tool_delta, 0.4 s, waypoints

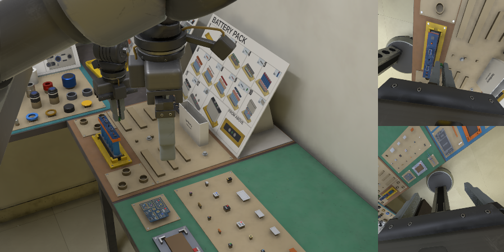R -41 410 615, 0 100 0, 10 0 -99, 110. L -210 760 1204, 0 100 0, 89 0 45, 8. Base. Camera 868, -1 55 83, 100 1 0

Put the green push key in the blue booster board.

R500500501 L500487493501500499497 B500500500
